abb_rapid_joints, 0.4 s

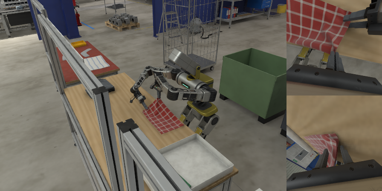R joints 80 66 -95 99 -48 67 32, 391 -194 833, -19 71 -68, -30 -70 -65, 39. L joints 101 -15 -84 88 -80 94 -76, 278 -157 937, 0 0 -100, 0 -100 0, 2. Torso joints 314. Base. Camera 1164 1312 1977, -38 -77 -51, -88 48 -6
T_ROB_R: MoveAbsJ [80.2,65.5,-95.0,99.4,-47.8,66.9,31.7], vmax, fine, tool0;
T_ROB_R: g_MoveTo 38.6;
T_ROB_L: MoveAbsJ [100.5,-15.0,-83.6,87.8,-79.9,94.0,-76.1], vmax, fine, tool0;
T_ROB_L: g_MoveTo 2.1;
Set_torso [314.4];
Set_base [0.0,0.0,0.0];

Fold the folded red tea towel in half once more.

T_ROB_R: MoveAbsJ [80.2,65.2,-95.1,99.2,-45.3,68.6,35.7], vmax, fine, tool0;
T_ROB_R: g_MoveTo 29.6;
T_ROB_L: g_MoveTo 4.9;
